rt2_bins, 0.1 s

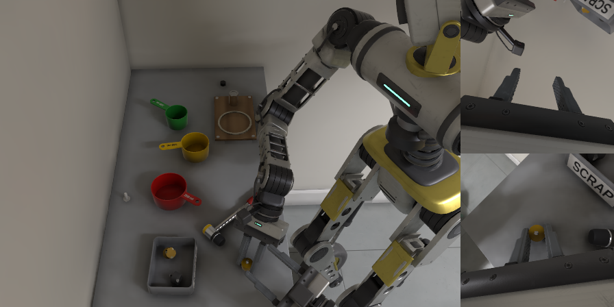R 445 8 20, 49 29 -82, 51 -86 0, 24. L 466 92 162, 33 -93 17, 91 27 -32, 57. Base. Camera 749 478 991, -33 -59 -73, -88 48 0

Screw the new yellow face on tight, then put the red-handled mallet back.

0 128 128 139 130 129 128 255 130 121 129 128 128 128 123 128 128 128
